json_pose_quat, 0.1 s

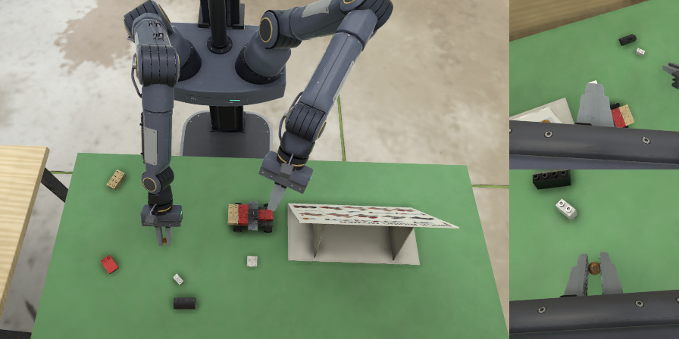R 645 -133 69, 57 1 -82, 1 -100 0, 14. L 623 176 353, 53 -25 -81, -42 -91 0, 0. Base. Camera 949 111 1214, -44 2 -90, -2 100 3
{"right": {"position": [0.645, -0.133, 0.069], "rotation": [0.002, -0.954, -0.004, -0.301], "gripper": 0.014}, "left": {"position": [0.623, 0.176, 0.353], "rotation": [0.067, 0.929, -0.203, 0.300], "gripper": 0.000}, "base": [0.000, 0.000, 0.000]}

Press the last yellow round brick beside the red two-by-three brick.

{"right": {"position": [0.632, -0.077, 0.074], "rotation": [0.002, -0.954, -0.004, -0.300], "gripper": 0.000}}
